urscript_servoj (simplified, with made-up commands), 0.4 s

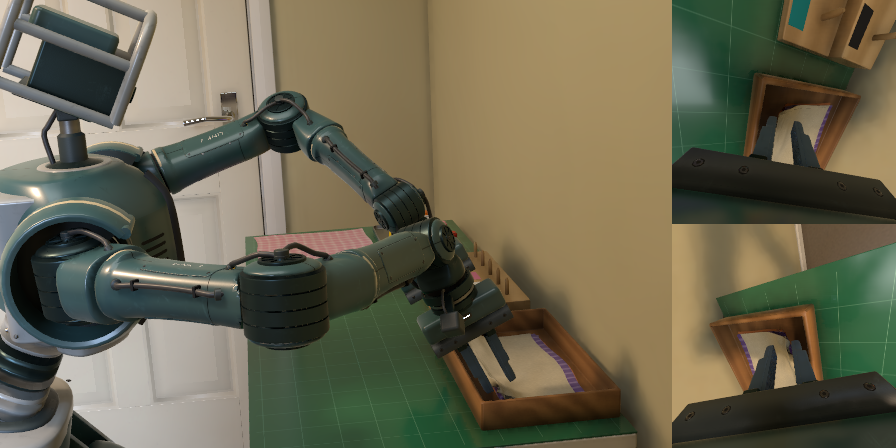R joints 95 45 -98 99 -109 71 -30, 566 -205 53, 43 0 -90, -90 3 -43, 22. L joints 110 8 -119 82 88 -59 -16, 575 11 51, 43 -1 -90, 90 -2 43, 22. Torso joints 253. Base. Camera 237 -1355 582, 11 96 -25, 99 -13 -6
right: servoj([1.6553, 0.7813, -1.7058, 1.7246, -1.9007, 1.2402, -0.5244])
right: rq_move(203)
left: servoj([1.9131, 0.1446, -2.0854, 1.4320, 1.5378, -1.0284, -0.2724])
left: rq_move(204)
set_torso([0.253])
set_base([0.000, 0.000, 0.0000])

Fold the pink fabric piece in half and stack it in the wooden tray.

right: servoj([1.6969, 0.7800, -1.6801, 1.7295, -1.8245, 1.3130, -0.5475])
left: servoj([1.9417, 0.1613, -2.0358, 1.4289, 1.6194, -1.1000, -0.3360])
set_base([0.000, 0.000, -0.0001])
